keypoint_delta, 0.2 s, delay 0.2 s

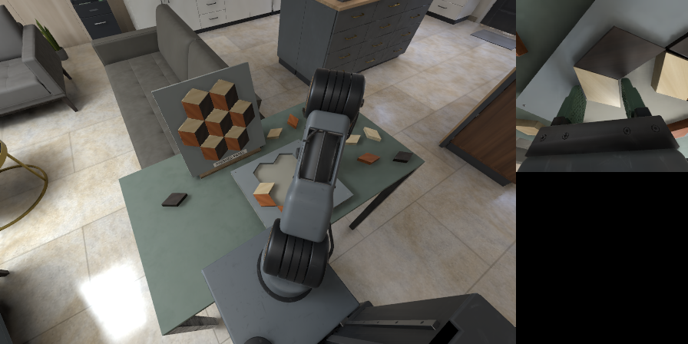R 199 722 543, 0 100 0, 2 0 -100, 58. Base. Camera 1600, 0 82 57, 100 0 0

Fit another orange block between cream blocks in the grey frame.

R510479510502501509500501489 B500500500
